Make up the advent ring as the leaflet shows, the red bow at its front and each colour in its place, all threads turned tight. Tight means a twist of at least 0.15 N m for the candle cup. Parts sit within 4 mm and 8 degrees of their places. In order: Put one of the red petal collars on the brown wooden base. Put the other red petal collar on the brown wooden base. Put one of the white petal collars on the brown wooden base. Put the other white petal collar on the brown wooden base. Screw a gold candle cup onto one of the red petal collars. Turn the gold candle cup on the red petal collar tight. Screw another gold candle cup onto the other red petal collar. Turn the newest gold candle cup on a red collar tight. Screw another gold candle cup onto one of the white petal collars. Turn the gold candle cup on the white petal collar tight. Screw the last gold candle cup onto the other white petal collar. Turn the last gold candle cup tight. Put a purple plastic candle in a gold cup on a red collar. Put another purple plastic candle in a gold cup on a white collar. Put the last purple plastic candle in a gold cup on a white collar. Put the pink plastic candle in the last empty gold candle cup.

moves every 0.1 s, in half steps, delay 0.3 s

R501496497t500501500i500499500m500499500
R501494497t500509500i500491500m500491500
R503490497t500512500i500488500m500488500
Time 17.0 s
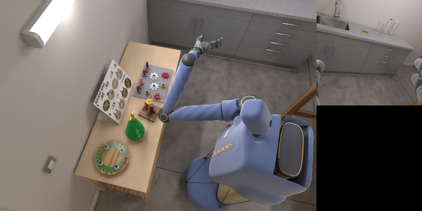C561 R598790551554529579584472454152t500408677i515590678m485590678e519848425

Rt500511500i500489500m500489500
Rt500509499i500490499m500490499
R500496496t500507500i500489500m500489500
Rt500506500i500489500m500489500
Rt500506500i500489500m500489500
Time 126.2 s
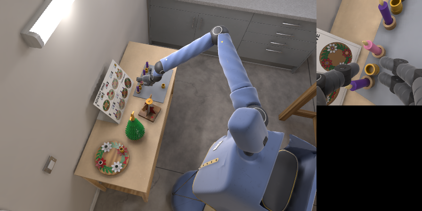C561 R471867509456581539589545507033t500471676i515527678m485527678e598737506

R487504499489500488500e477522499
R474514501477500474500e450522491
R467520501469500463500e416514480
R467522501466498458500e389506470
R471524500463500457500e375508460
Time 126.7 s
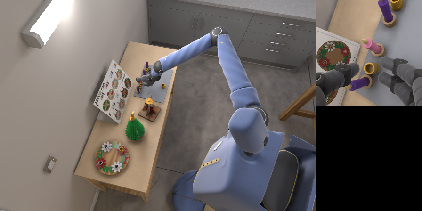C561 R469869509463587532592538504034t500471676i515527678m485527678e593740505

R474524501464500459500
R483528500473500468500
R493530497484500480500
R501530497493500490500
R502526499t500504500i500495500m500496500
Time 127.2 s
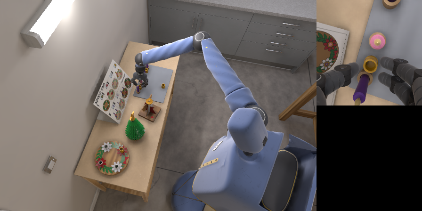C561 R463877509495600503600505498034t500471676i515527678m485527678e565742496

R502516496t500512500i500488500m500488500
R501502497i500488500
Rt500502500i500498500m500499500
Rt500503498i500497498m500499498
Rt500507496i500495497m500496497
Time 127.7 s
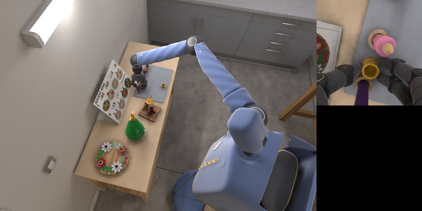C561 R463883509500600500600500498019t500478677i515520679m485520679e560747494

Rt500509496i500493497m500494498
Rt500509497i500492497m500493498
hold
hold
R501476497i500493498
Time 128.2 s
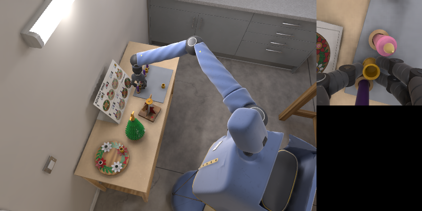C561 R463883509500600500600500498018t500479676i515520678m485520677e560747494

R501454497
R501428497
R501414494
R497400495503496505500
R493400493511492512500
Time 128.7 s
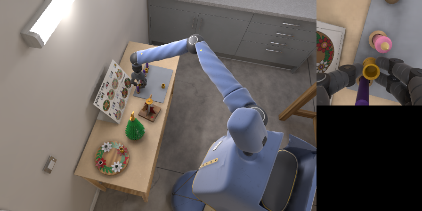C561 R463876509500600500600500498018t500479676i515520678m485520677e562742494

R487402485523486523500e559444518
R481410472533480533500e574452522
R475416457538478542500e579466523
R474426445538478542500e566478518
R466426429538476537500
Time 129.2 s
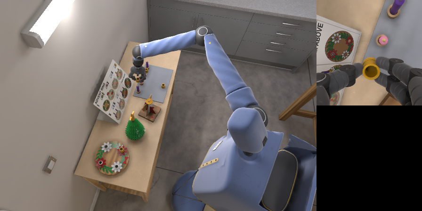C561 R459851507483597515598516510018t500479676i515520678m485520677e576727498

R460428414532472529500
R454432398522468514500
R450438389514466500500e458464478
R448448383511466495500e440460469
R449456377512464492500e436466467
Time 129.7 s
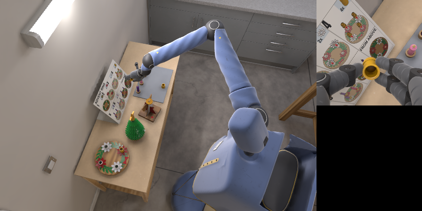C561 R449832488452581533585535540018t500479676i515520678m485520677e583720499

R452462378512462492500e437470466
R452468375512462492500e435472462
R456476373513462494500e430478458
R456482373513462494500e433482459
R455488371511460495500e429486454
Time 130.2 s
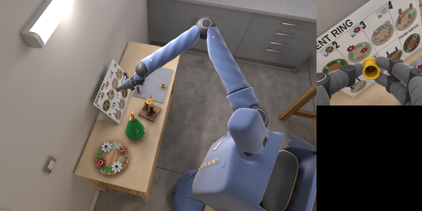C561 R436821457447581525569523568018t500479676i515520678m485520677e566709490

R455492371512460496500e430488451
R456498370514460495500
R459502370515462497500
R461510369513462498500
R461514369512462499500e429506442
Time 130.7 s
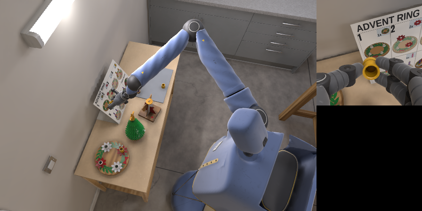C561 R424819424444581516541511591018t500479676i515520678m485520677e546703476

R462522371512462499500e428510438
R466528373512464499500e430516437
R468538373513464501500e430522434
R469542378513466501500e432528433
R472552378513466501500e432538433
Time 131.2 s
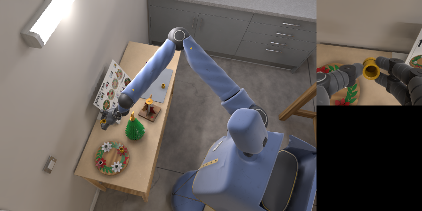C561 R414823393442581507512500599018t500479676i515520678m485520677e530703462

R475558383511470498500e435540431
R480568397508472480500
R483568415509476460500
R487570429508480448500
R492570442509484445500
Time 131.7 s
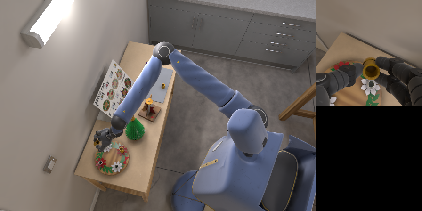C561 R406839360446584498479489597018t500479676i515520678m485520677e508711438

R498576455506490445500
R503576466505498451500
R505564479505500465500
R506548488504500481500
R506524498502500492500
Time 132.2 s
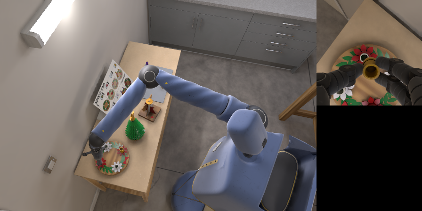C561 R405858347486599498464497593018t500479676i515520678m485520677e494721414

hold
hold
hold
hold
R501498497
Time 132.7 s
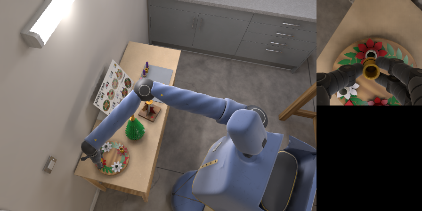C561 R406867345500600500464500593018t500479676i515520678m485520677e488730401

R502500499
hold
hold
R502498499
hold
hold
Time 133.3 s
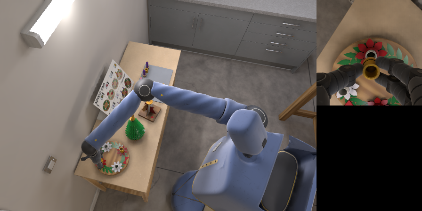C561 R406867345500600500464500593018t500479676i515520678m485520677e488730401

R495504496
R491514494
R491520494
R491520497
R496518498
R500516500
R502514499
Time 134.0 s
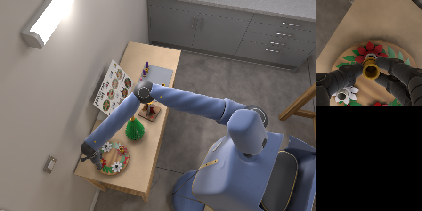C561 R404871344500600500464500593018t500479676i515520678m485520677e487734398

R502512499
hold
R502500499501508502500
R499500498500546500500
R499500498500588500500
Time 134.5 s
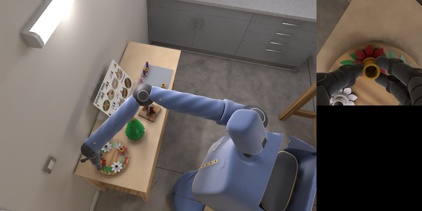C561 R403875344500600500464500593018t500479676i515519678m485520677e486737397

R499502498498612501500
R499500498498614501500
R502500499500614500500
R502502499500612500500
R502502499500610500500
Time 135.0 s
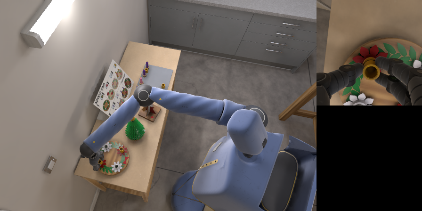C561 R403875344500600500526500597018t500479676i515519678m485520677e487746402

R502500499500608500500
R502502499500608500500
R502502499500608500500
R504502499500606500500
R504502499501606502500
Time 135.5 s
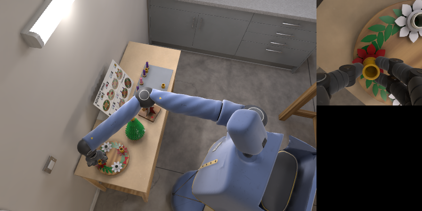C561 R402875345500600500595500531018t500479676i515519678m485520677e487758405

R503502498501604502500m500495499
R503502498500604500500
R503502498498606501500
R505502497498606501500e501530497
R505502497500606500500
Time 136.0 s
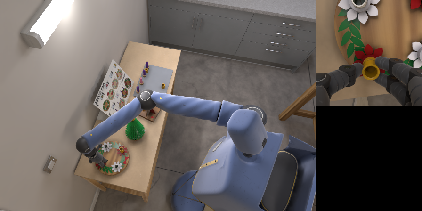C561 R402875345500600500581500441018t500479676i515519678m485519677e489767406

R505502497500602500500e503524493
R505502497500602500500e501514494
R505502497500602500500e497502492
R504502495500600500500e500506493
R504502495500600500500e501506494
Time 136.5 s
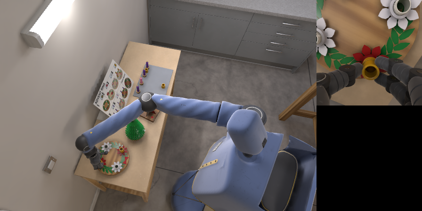C561 R403875346500600500500500400018t500479676i515519678m485519677e490773407

R504502495500602500500e501506494
R504502495501602502500e498502494
R504502495501600502500e497500492
R504500495498600501500e497502495
R502502496498600501500e498506494
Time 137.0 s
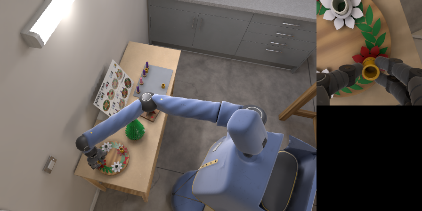C561 R403875345500600500427500432018t500479676i515519677m485519677e490773407

R502502496498600501500e497508492
R502500496500578500500
R502500496500540500500
hold
hold
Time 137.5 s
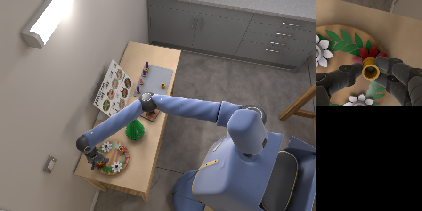C561 R403875345500600500403500523018t500479676i515519678m485520678e490773407

Rt500506498i500495499m500496499
Rt500502500i500498500m500499500
Rt500499500i500501500m500501500
Rt500498500i500502500m500502500
Rt500497500i500503500m500503500
R502500499t500497500i500503500m500503500
hold
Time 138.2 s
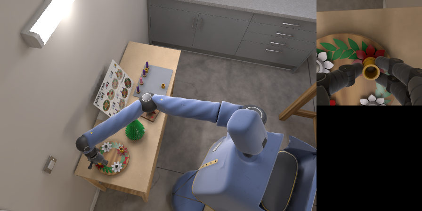C561 R403875345500600500405500532020t500478676i515520678m485521678e490774407

Ri500502500
R502496499500494500500t500499500m500501500e497488495
R502496499500458500500e495472496
R503496501500420500500t500499500i500501500
R503498501500400500500
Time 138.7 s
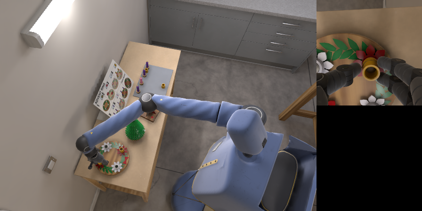C561 R403876345500600500405500531027t500475676i515524678m485524678e490773407

R501498502500398500500i500501500e494468495
R500498500501398497500
R500496500502398499500
R500496500500396500500
R498496501500396500500e496462491
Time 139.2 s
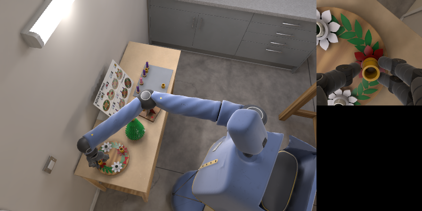C561 R403876345500600500413500450028t500474676i515525678m485524678e488764407

R498496501500396500500
R500496500500392500500
R500496500502392499500
R501496497502392499500
R499496496500392500500e496462476
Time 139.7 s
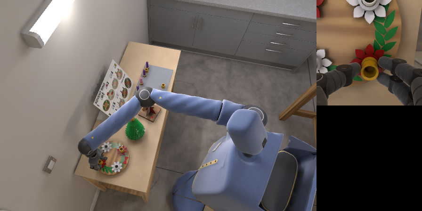C561 R403876346500600500491500400028t500474676i515525678m485525678e487754405

R499496498500390500500
R499496498500388500500
R499494496500386500500e495452465
R501496494500386500500
R501496497500386500500
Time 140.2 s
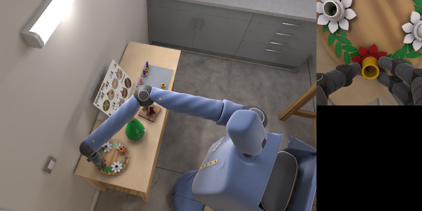C561 R402876345500600500579500439028t500474676i515525678m485525678e486743400

R502498496500386500500
R503496498500388500500
R503496498500388500500
R502496499500398500500e501462456
R503496498500406500500e501474466
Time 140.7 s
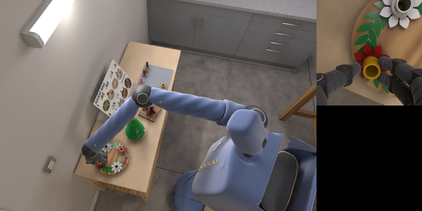C561 R402876344500600500592500538028t500474676i515525678m485525678e486729390

R503494498500412500500e500494490
R504496499500414500500e501500497
R503498501500416500500e501502497
R503498498500442500500
R503498498500476500500
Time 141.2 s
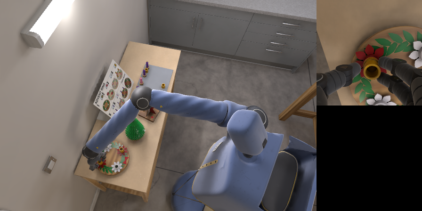C561 R403876344500600500531500595028t500474676i515525678m485525678e486722384

hold
Rt500502500i500497500m500498500
Rt500510500i500490500m500490500
Rt500502499i500498499m500498499
Rt500504498i500497498m500496498
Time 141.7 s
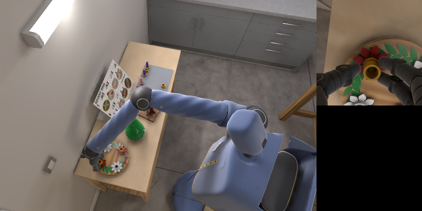C561 R403876344500600500505500600028t500474676i515525678m485525678e486722383

Rt500506496i500496497m500494497
Rt500508497i500494498
R502496499500504500500t500508498i500493498m500491498
R502496499500538500500t500506499i500494499m500492498e498532528
R502496499498582501500t500503499i500496499m500494498
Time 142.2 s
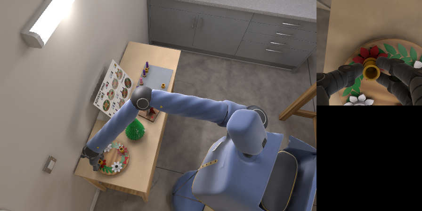C561 R403876344500600500505500600019t500480675i515520677m485522677e486722383

R500498500498608501500t500504499i500495499m500493498
R500498500500614500500t500506498i500494498m500492498
R502498499500616500500t500507497i500493498m500491497
R502498499500616500500
R502498499500616500500t500508497i500492498m500490497
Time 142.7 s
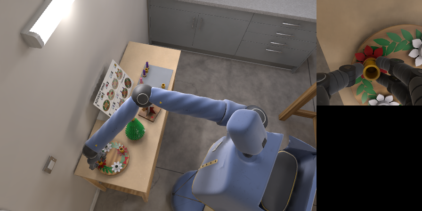C561 R402876345500600500567500574018t500480675i515520677m485522678e486731392

R502498499500616500500
R503498498500614500500e500552517
R502500499500612500500
R502500499500610500500
R502500499500610500500
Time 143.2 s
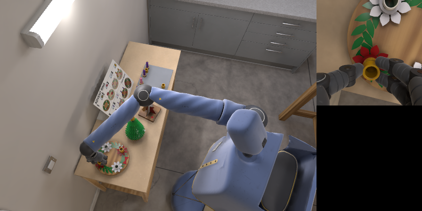C561 R402876345500600500598500479018t500480675i515519677m485521678e486745401

R502500499500610500500
R502500499500610500500e503546505
R503500498501608502500
R503500498501608502500
R502500499500606500500
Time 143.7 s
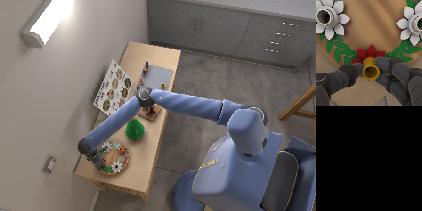C561 R403876345500600500546500411017t500480675i515519677m485521678e487755404

R502500499500606500500e502536496
R502500499500604500500
R502500499501604502500
R502500499501604502500
R502500499501604502500
